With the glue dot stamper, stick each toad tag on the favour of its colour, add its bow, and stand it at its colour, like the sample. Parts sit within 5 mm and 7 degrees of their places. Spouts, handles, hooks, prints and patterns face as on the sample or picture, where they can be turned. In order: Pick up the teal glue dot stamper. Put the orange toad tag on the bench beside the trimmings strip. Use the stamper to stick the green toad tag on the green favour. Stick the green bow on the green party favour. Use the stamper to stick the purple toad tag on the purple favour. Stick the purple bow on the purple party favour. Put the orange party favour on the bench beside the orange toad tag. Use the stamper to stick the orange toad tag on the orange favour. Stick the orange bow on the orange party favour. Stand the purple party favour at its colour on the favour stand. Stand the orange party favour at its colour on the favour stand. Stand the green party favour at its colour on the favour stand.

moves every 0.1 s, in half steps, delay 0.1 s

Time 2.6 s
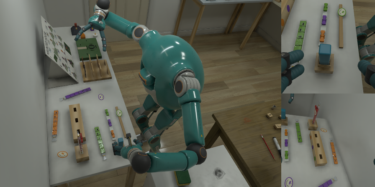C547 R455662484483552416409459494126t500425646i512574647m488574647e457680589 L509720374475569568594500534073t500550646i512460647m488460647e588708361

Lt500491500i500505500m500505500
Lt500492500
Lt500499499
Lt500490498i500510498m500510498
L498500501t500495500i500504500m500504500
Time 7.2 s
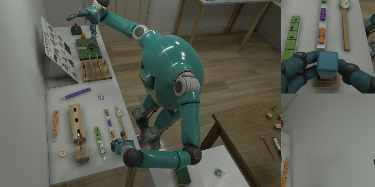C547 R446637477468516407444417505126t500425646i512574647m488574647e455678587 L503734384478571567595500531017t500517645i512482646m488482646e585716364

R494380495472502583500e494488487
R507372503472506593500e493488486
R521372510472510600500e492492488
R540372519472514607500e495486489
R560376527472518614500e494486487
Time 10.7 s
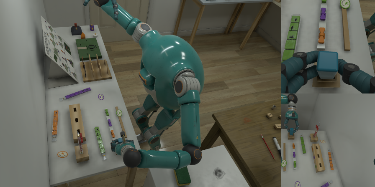C547 R469617489483552417409459493126t500425646i512574647m488574647e457647576 L503734384478571567595500531017t500517645i512482646m488482646e585716364

L500470500
L500458500
L500454500
L500456500
L499464498
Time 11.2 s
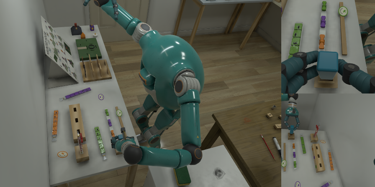C547 R469617489483552416409459493126t500425646i512574647m488574647e457647576 L504725384478571567595500531017t500517645i512482646m488482646e584712363

L498478501
L500492500
hold
hold
hold
B500500505
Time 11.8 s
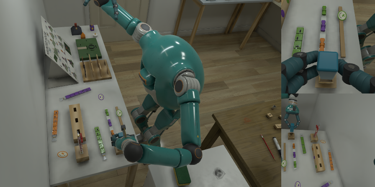C547 R469617489483552416409459493126t500425646i512574647m488574647e457647576 L504721384478571567595500531017t500517645i512482646m488482646e583710362

B500499515
B500499527
B501498537
B501498546
Lt500474487i500524489m500524489 B501497555
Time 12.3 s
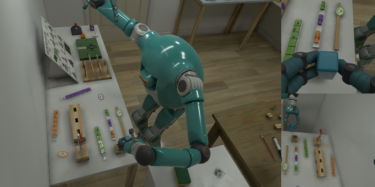C547 R470617480490552415410459485126t500425646i512574647m488574647e451647568 L514721379472571565592500540017t500517645i512482646m488482646e593710364

B501497563
B501496569
B502496574
B502496578
B502497579
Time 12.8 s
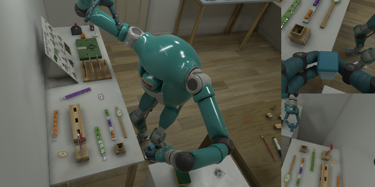C547 R476617458512552416417459463126t500425646i512574647m488574647e436647540 L544721371457571556579500561017t500517645i512482646m488482646e623710375

B501497579
L500500500 B501496579
B501496576
B502496572
B502497566
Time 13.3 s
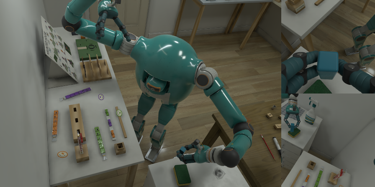C547 R491617435536552423431459440126t500425646i512574647m488574647e429647501 L580721371442571541558500582017t500517645i512482646m488482646e655710397

B501497559
B500498550
B500498541
B501498532
B501499521
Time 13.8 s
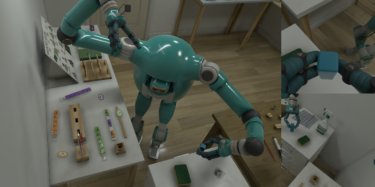C547 R504617422550552431444459428126t500425646i512574647m488574647e430647473 L604721377435571529541500591017t500517645i512482646m488482646e673710419

B500500510
hold
hold
hold
hold
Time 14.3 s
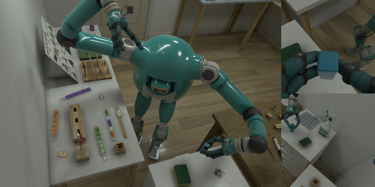C547 R506617420552552432446459427126t500425646i512574647m488574647e431647467 L607721378435571527538500592017t500517645i512482646m488482646e676710423

hold
hold
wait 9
R500480500t500502500i500499500m500499500
R500456500t500510500i500490500m500490500
R499426498t500512500i500488500m500488500
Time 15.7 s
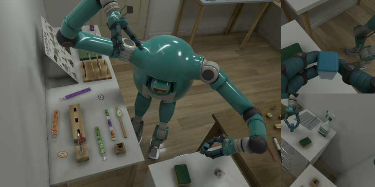C547 R506616420552552432446459427126t500425646i512574647m488574647e432646467 L607721378435571527538500592017t500517645i512482646m488482646e676710423

R494414495501500502500t500511500i500489500m500489500
R475458481508496509500t500508499i500490499m500490499
R453520467513494515500t500506500i500489500m500489500
R440566459514494517500t500505500i500489500m500489500
R442584462514494517500t500506500i500488500m500488500
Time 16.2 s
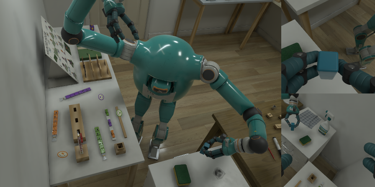C547 R502603417551557436449460423100t500440646i512558647m488558647e439638461 L607721378435571527538500592017t500517645i512482646m488482646e676710423

R449590465514494517500t500507500i500489496m500489496
R450592466516494516500t500508500i500489492m500489492e469538526
R449592465516494516500t500508500i500487485m500487485e471530535
R446590464514494517500t500509497i500489487m500489487e479528522
R449592465514492517500t500509493i500496493m500496493e484532511
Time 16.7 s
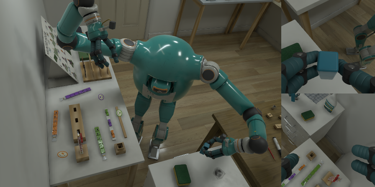C547 R486629406544574449461465415069t500451646i512537639m488537639e431648465 L607721378435571527538500592017t500517645i512482646m488482646e676710423

R451592464516492516500t500509490i500497497m500497497
R451590464516494516500t500511487
R449590465514494517500t500510495
R448592463513494515500t500509500i500493497m500493497
R448590463513494515500t500498501i500499500m500499500
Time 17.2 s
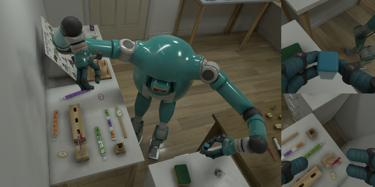C547 R471654397535586463472472408046t500467633i512530631m488530631e428657466 L607721378435571527538500592017t500517645i512482646m488482646e676710423

R451592464514494517500t500499495i500501500m500501500
R451592464514494517500t500499496i500502501m500502501
R449590465514494517500t500505498i500496499m500496499
R449590465514494517500t500499500i500501500m500501500
R451590464514494517500t500501499i500499500m500499500
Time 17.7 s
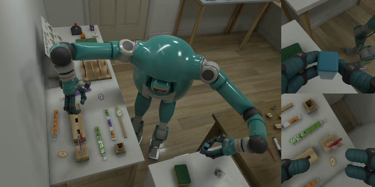C547 R457679388523594477481481404042t500469631i512528630m488528630e428665462 L607721378435571527538500592017t500517645i512482646m488482646e676710423

R451592464514494517500t500499499i500503501m500503501
R451592464513494515500t500500499
R451592464513494515500
R451592464514494517500
R454594466511494516500
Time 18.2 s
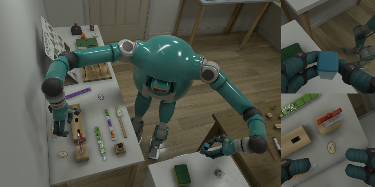C547 R443705378510599491489492401043t500469630i512529631m488529631e432673453 L607721378435571527538500592017t500517645i512482646m488482646e676710423

R465598473509494513500
R473604482507496510500
R483606490
R494600495
R499578498
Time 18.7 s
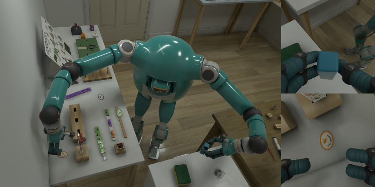C547 R434732372500600500493500400043t500469630i512530631m488530631e436682446 L607721378435571527538500592017t500517645i512482646m488482646e676710423

R500552500
R500526500
hold
hold
hold
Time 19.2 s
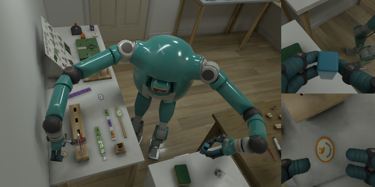C547 R434745372500600500493500400043t500469630i512530631m488530631e436688447 L607721378435571527538500592017t500517645i512482646m488482646e676710423

R498518504
R496538508500498500500e495500506
R497548509e494484502
R496544508e496478501
R497536507e498484501
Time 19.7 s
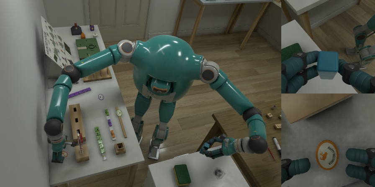C547 R433752373500600500494500400043t500469630i512530631m488530631e435687448 L607721378435571527538500592017t500517645i512482646m488482646e676710423

R496524505500502500500e500490500
R497512502e501494497
hold
R497508502
hold
Rt500505500i500496501m500496501
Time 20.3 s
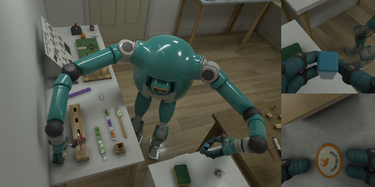C547 R433756374500600499493499400043t500469629i512529630m488529630e435684448 L607721378435571527538500592017t500517645i512482646m488482646e676710423

R497504502t500506500
R498502501i500495500m500495500
Rt500503500i500495500m500495500
R501500502t500502500i500495500m500495500
Rt500502500i500495500m500495500
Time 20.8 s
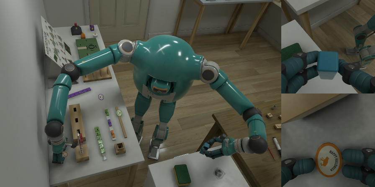C547 R433756374500600499493499400032t500475629i512524630m488524630e435684448 L607721378435571527538500592017t500517645i512482646m488482646e676710423

Rt500502500i500495500m500495500
R500500500500498500500t500503500i500495500m500495500
Rt500500499i500499500m500499500
Rt500503498i500498499m500498499
R500500500t500505497i500496498m500496498
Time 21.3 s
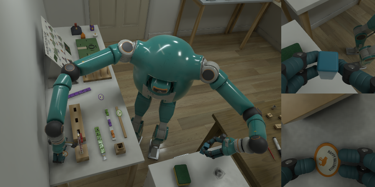C547 R433756374500600500494500400028t500475630i512520631m488520631e435684448 L607721378435571527538500592017t500517645i512482646m488482646e676710423

R500490500t500506497i500496498m500496498e498506501
R499476498t500508497i500494498m500494498e498502501
R499454498
R501430497
R502410499i500493497m500493497
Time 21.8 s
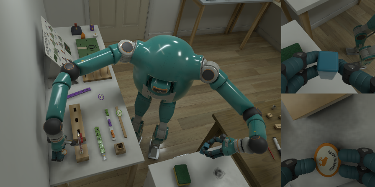C547 R433748373500600500494500400027t500476630i512520631m488521631e435683448 L607721378435571527538500592017t500517645i512482646m488482646e676710423

R503396501
R504392502
R509392503
R519394506
R531398510
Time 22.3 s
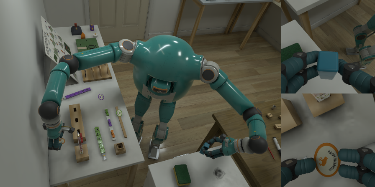C547 R434720374500600499494499400027t500476630i512520631m488520631e435672449 L607721378435571527538500592017t500517645i512482646m488482646e676710423

R546406517
R558412521
R568420524
R573426528
R575428528e511452502 Le499500498
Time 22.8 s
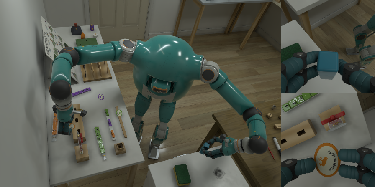C547 R449696379500600499494499400027t500476630i512520631m488520631e436662450 L607721378435571527538500592017t500517645i512482646m488482646e676710423

R577428527e518438505
R577428527e521440502
R577434527e524444500
R580458527e519462499
R578494529e511484495
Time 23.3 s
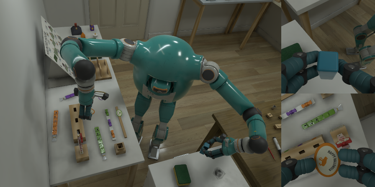C547 R470678387500600499494499400027t500476630i512520631m488520631e440647451 L607721378435571527538500592017t500517645i512482646m488482646e676710423

R554544521e496510498
R524586510e484530501
R505606504502500499500e477540506
R500598500
R500578500
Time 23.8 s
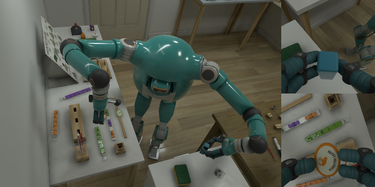C547 R480695390500600500494500400027t500476630i512520631m488520631e439650451 L607721378435571527538500592017t500517645i512482646m488482646e676710423

R500552500
R500526500
Lt500475488i500525489m500525489
hold
hold
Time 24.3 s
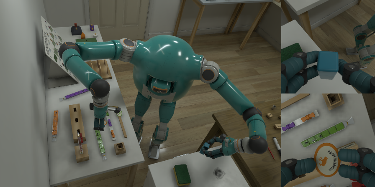C547 R480704390500600500494500400027t500476630i512520631m488520631e437655451 L607721378435571527538500592017t500517645i512482646m488482646e676710423

B500501497
B501502490
B503505478
B504508467
B506510456
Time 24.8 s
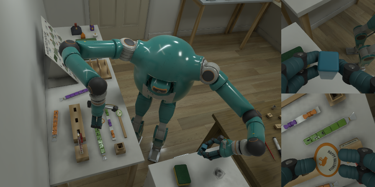C547 R477704393500600500491500400027t500476630i512520631m488520631e436655454 L604721376436571529541500591017t500517645i512483646m488483646e674710419

B507512447
B508514438
B509515431
B510516426
B510517423
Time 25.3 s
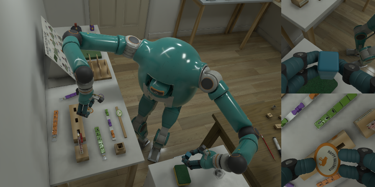C547 R460704409500600500468500405027t500476630i512520631m488520631e434655476 L580721363444571543561500579017t500517645i512483646m488483646e660710392

B510518422
B510518422
B510517423
B510516426
B509515432
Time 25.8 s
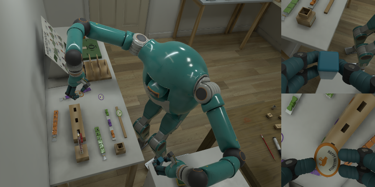C547 R445704434500600500442500418027t500476630i512520631m488520631e440655505 L546721355459571558582500558017t500517645i512483646m488483646e632710360

B508514439
B507512447
B505510456
B504507466
B503505477
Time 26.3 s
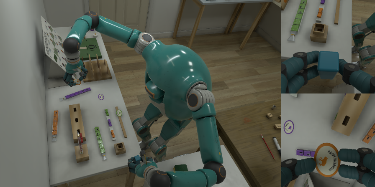C547 R439704453500600500427500432027t500476630i512520631m488520631e449655526 L522721356472571565592500540017t500517645i512483646m488483646e605710342

B501502489
hold
hold
hold
hold
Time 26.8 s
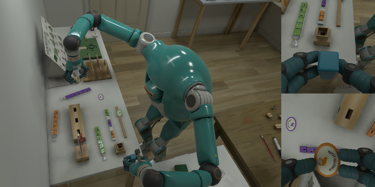C547 R439704457500600500425500434027t500476630i512520631m488520631e452655530 L519721357474571566593500537017t500517645i512483646m488483646e599710340

R508516497500496500500
R517532493500492500500
R529554490500486500500
R537572484500482500500
R542584483500480500500
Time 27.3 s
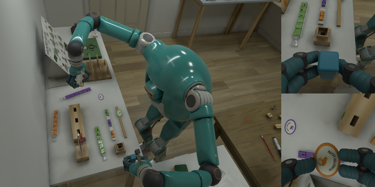C547 R443713455500600500430500429027t500476630i512520631m488520631e451658530 L519721357474571566593500537017t500517645i512483646m488483646e599710340

R544586482500478500500
R544588482499478498500e492530481
R545588481499478498500e492534474
R546586483500478500500e492538471
R545586484500478500500
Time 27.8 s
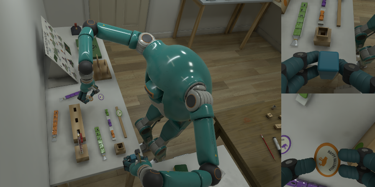C547 R455737450500600500446500416027t500476630i512520631m488520631e448667524 L519721357474571566593500537017t500517645i512483646m488483646e599710340

R533572487500484500500
R523560491499488498500
R511544495
R503532498
R500522500
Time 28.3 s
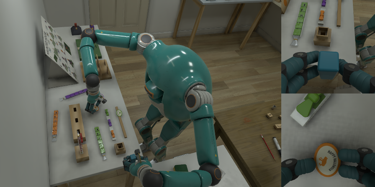C547 R462753447501600500456500410027t500476630i512520631m488520631e447677518 L519721357474571566593500537017t500517645i512483646m488483646e599710340

R500516500
R500510500
hold
hold
R501502502t500505498i500495498m500495498 L484502511500492500500
R501500502t500502499i500498499m500498499 L467502526500484500500
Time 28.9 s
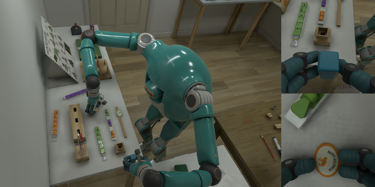C547 R462756447500600500456500410027t500476630i512520631m488520631e447679518 L519721357474571566593500537017t500517645i512483646m488483646e599710340

Rt500499500i500501500m500501500 L445504543500474500500
Rt500498500i500502500m500502500 L427504556500464500500
Rt500496500i500504500m500504500 L418504564500460500500
R500498500t500495500i500505500m500505500 L415506566498458501500
R500490500t500494500i500510500m500510500 L413506568498458501500
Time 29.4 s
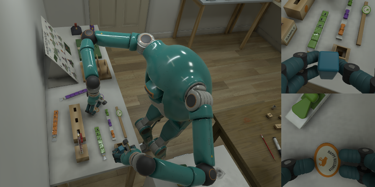C547 R462756447500600500456500410030t500474630i512521631m488521630e447679518 L503722369458571557580499560017t500517645i512483646m488483646e595713341

R500478500t500496500i500507500m500508500 L413506568500458500500
R500466500t500498500m500505500 L413504565500458500500e429518513
R506460498500506500500 L420504560498460501500e423520519
R538464495501528502500 L438504548498470501500
R576472494501552502500 L460502533501480502500
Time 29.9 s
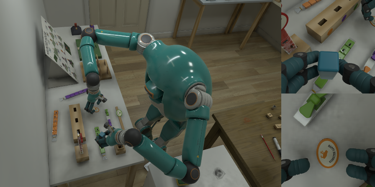C547 R462749447500600500454500411044t500468630i512530631m488530631e447675519 L479724386440571537552500585017t500517645i512483646m488483646e577717344

R598480491501564502500e500488458 L481502515501488502500
R602484490500570500500e504490446
R600486489500570500500
R594486491500566500500
R571490494500552500500
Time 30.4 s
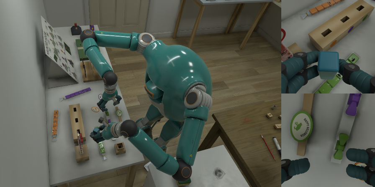C547 R487744445500600500414500449045t500468630i512530631m488530631e448673507 L474724390436571531543500590017t500517645i512483646m488483646e572719346

R548492496500534500500
R525496497500518500500
hold
hold
hold
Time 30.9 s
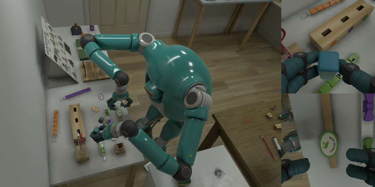C547 R498742444499600500403499475045t500468630i512530631m488530631e449673499 L474724390436571531543500590017t500517645i512483646m488483646e572719346

R501518497 L511514495
R501536494 L524528488
R500546493 L529540485
R500544493 L527542486
R501536497 L519538492
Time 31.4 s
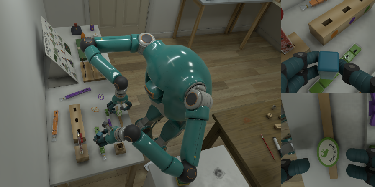C547 R498749442500600500403500475045t500468630i512530631m488530631e449677497 L478731388436571531543500590017t500517645i512483646m488483646e578721346

R500524500 L509530496
R500512500 L502524499
R500504500 L500518500
L500514500
L500514500
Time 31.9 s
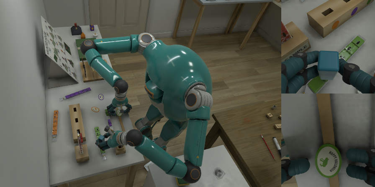C547 R498754442500600500403500475045t500468630i512530631m488530631e449681497 L480736387435570531544500590017t500517645i512483646m488483646e583724347

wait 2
L500518500
L500520500
hold
L502520499
hold
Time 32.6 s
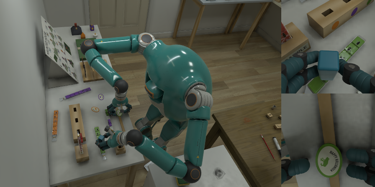C547 R498754442500600500403500475045t500468630i512530631m488530631e449681497 L480736387435569531544501590017t500517645i512483646m488483646e584724347

Lt500472485i500523491m500522491
hold
hold
Rt500502500i500495500m500495500 L500504500
R499502498 L502486496
Rt500504500i500495500m500495500 L506460488501496497500
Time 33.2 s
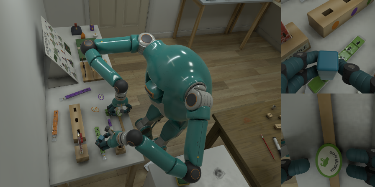C547 R498754442500600500403500475044t500469630i512529631m488530631e449681497 L480736387436570531543500590017t500517645i512482647m488482646e583724347

Rt500506500i500495500m500495500 L515438473500490500500
Ri500495500m500495500 L532440448500480500500e532468480
Ri500495500m500495500e500494500 L548452425500472500500e558470482
Rt500503500i500495500m500495500 L553458415500470500500e569466484
Rt500500499i500495500m500495500 L553460412499468498500e569464487
